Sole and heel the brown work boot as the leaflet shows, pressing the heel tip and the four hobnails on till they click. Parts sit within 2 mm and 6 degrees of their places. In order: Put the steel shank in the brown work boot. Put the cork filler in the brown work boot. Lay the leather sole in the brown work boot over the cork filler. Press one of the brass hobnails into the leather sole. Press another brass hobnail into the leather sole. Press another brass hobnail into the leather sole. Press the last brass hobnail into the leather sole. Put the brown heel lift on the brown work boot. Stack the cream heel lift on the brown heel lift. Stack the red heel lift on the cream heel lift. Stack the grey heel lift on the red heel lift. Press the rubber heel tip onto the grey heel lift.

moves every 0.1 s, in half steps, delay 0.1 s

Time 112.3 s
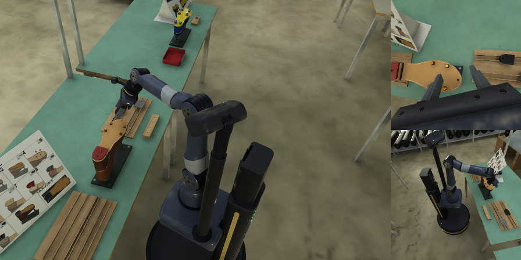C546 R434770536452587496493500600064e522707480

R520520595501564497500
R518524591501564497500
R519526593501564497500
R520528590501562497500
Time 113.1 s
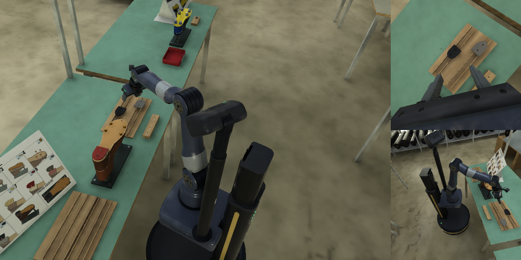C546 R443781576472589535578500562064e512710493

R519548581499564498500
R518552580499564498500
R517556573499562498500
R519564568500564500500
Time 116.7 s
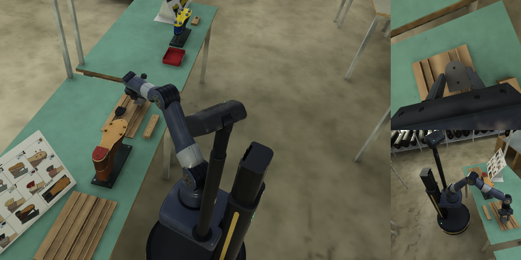C546 R449813608510591541597501474050e492732522

R485426439500442500500
R483432431500438500500
R484438424498438501500
R483442422498438501500
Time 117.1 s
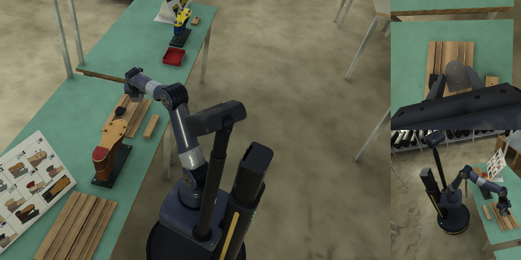C546 R446798596493590542599500515050e501719509

R482446420499438498500
R482450418499436498500
R481454416498436501500
R481456416498438501500
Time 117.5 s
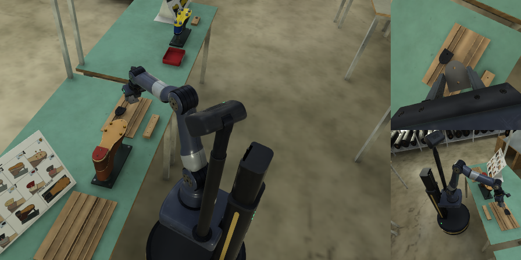C546 R443786578475590535581499559050e510712496

R481458412497438499500
R481462412497438499500
R481466412500436500500
R481468412500436500500
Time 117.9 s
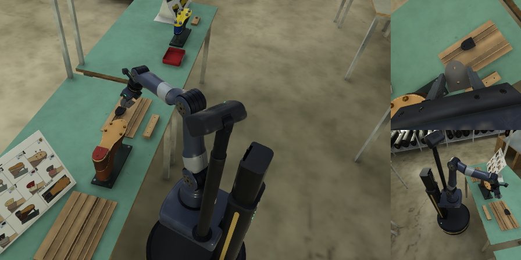C546 R439777559462591519546500589050e517708487

R481468407497436499500
R481470407497438499500
R481474407497438499500
R482476404500436500500
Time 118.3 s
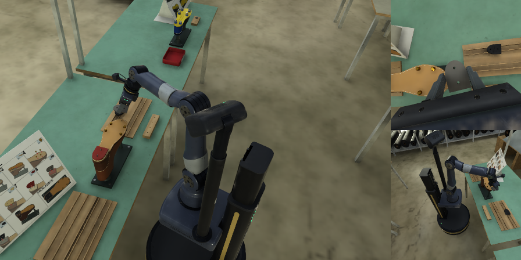C546 R435770540458591501500500600050e520707482

R481480407500438500500
R481482407497438499500
R481486407497438499500
R482490404498436501500
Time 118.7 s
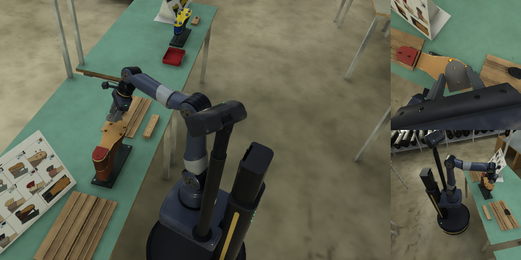C546 R431766519462591481455499589050e520707479

R483496406500438500500
R483498406499438498500
R484504405499438498500
R485510410498440501500
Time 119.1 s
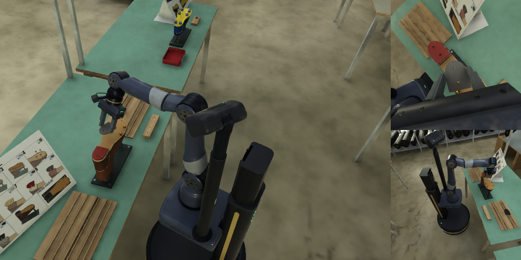C546 R427764498476591467419500558050e516707479

R486520416498452501500
R487526429498468501500
R492526454500484500500
R498520476500494500500
